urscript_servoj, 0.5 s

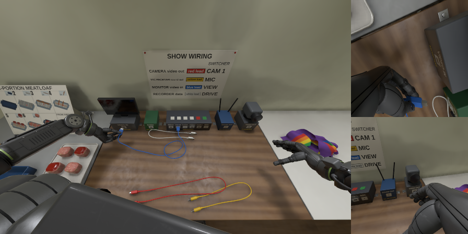R joints 101 104 -119 130 -106 26 -121, 409 -310 207, 14 64 -76, 97 -26 -4, 81, tips 13 -10 103, 18 89 104, 3 90 105, -11 90 102, -24 88 86. L joints -39 73 18 98 113 -57 111, 391 401 101, 52 -81 -27, 24 -16 96, 2, tips 5 -31 103, 20 -42 105, 7 -50 106, -8 -34 49, -15 -29 51. Torso joints 770. Base. Camera 127 19 637, 63 16 -76, 25 -97 0
servoj([1.7636, 1.8148, -2.0847, 2.2633, -1.8448, 0.4586, -2.1169]) # right
rq_move(0) # right
set_thumb([0.013, -0.010, 0.103]) # right
set_index([0.018, 0.089, 0.104]) # right
set_middle([0.003, 0.090, 0.105]) # right
set_ring([-0.011, 0.090, 0.102]) # right
set_little([-0.024, 0.088, 0.086]) # right
servoj([-0.6838, 1.2746, 0.3098, 1.7135, 1.9678, -0.9894, 1.9302]) # left
rq_move(249) # left
set_thumb([0.005, -0.031, 0.103]) # left
set_index([0.020, -0.042, 0.105]) # left
set_middle([0.007, -0.050, 0.106]) # left
set_ring([-0.008, -0.034, 0.049]) # left
set_little([-0.015, -0.029, 0.051]) # left
set_torso([0.770])
set_base([0.000, 0.000, 0.0000])

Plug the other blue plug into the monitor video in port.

servoj([-0.0708, 1.0930, -0.2016, 1.1903, 2.1375, -1.2723, 1.9210]) # left
rq_move(255) # left
set_thumb([0.020, -0.072, 0.076]) # left
set_index([0.014, -0.022, 0.093]) # left
set_middle([0.003, -0.027, 0.091]) # left
set_base([0.000, 0.000, 0.0004])
